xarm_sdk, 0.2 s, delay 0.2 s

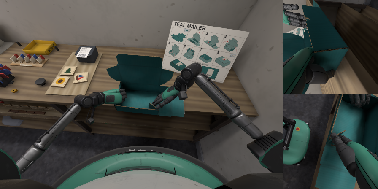R 341 -165 927, -28 -35 -89, 32 84 -43, 29, tips 55 104 74, 26 143 97, 4 154 101, -18 145 97, -39 121 88. L 447 129 884, 72 -1 -69, 8 99 6, 4, tips 14 -49 122, 21 -68 124, 4 -68 125, -12 -68 121, -27 -81 110. Base. Head -1 55. Camera 77 -2 1438, 57 -1 -82, -2 -100 0
right.set_servo_cartesian([341.5, -164.6, 926.7, -154.1, -7.2, 155.9])
right.set_gripper_position(261)
right.move_thumb(55.3, 104.1, 74.3)
right.move_index(25.6, 143.1, 97.4)
right.move_middle(3.7, 154.0, 101.5)
right.move_ring(-17.6, 145.0, 97.3)
right.move_little(-39.3, 120.9, 87.9)
left.set_servo_cartesian([446.7, 129.1, 884.1, 174.9, 45.9, 171.8])
left.set_gripper_position(36)
left.move_thumb(14.2, -49.0, 122.3)
left.move_index(20.9, -67.8, 124.0)
left.move_middle(4.1, -68.3, 125.0)
left.move_ring(-12.0, -68.1, 121.2)
left.move_little(-27.4, -80.8, 109.7)
base.move(0.0, 0.0, 0.0)
head.move(-1.1, 54.7)

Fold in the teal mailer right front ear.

right.set_servo_cartesian([347.1, -137.7, 929.2, -152.7, -9.4, 165.7])
right.set_gripper_position(271)
right.move_thumb(55.1, 104.2, 74.2)
right.move_index(27.6, 146.4, 93.2)
right.move_middle(4.2, 154.0, 101.3)
right.move_ring(-17.2, 144.5, 97.7)
right.move_little(-39.7, 122.7, 85.5)
left.set_servo_cartesian([448.0, 130.7, 872.4, 173.8, 47.7, 170.6])
left.set_gripper_position(0)
left.move_thumb(18.7, -75.2, 107.0)
left.move_index(20.8, -57.1, 121.6)
left.move_middle(4.3, -60.4, 122.2)
left.move_ring(-11.8, -65.0, 120.5)
left.move_little(-27.2, -80.7, 109.6)
